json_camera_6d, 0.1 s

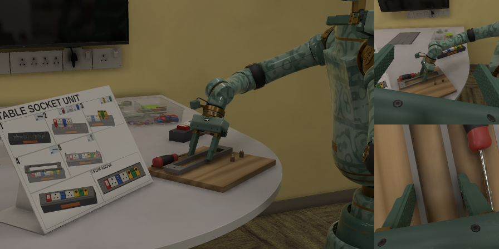R 40 93 1794, -30 93 -21, -82 -13 56, 57. L 383 -229 1394, -53 -13 84, 82 18 54, 110. Base. Camera 545, 0 -97 -23
{"right": {"position": [0.040, 0.093, 1.794], "rotation": [-0.495, -0.340, -0.800, -0.817, -0.131, 0.561], "gripper": 0.057}, "left": {"position": [0.383, -0.229, 1.394], "rotation": [0.223, -0.975, -0.007, 0.819, 0.183, 0.544], "gripper": 0.110}, "base": [0.000, 0.000, 0.000]}

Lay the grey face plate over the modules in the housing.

{"right": {"position": [0.040, 0.062, 1.790], "rotation": [-0.493, -0.341, -0.800, -0.818, -0.133, 0.560], "gripper": 0.047}, "left": {"position": [0.384, -0.229, 1.394], "rotation": [0.224, -0.975, -0.007, 0.818, 0.184, 0.544], "gripper": 0.110}, "base": [0.000, 0.000, 0.000]}
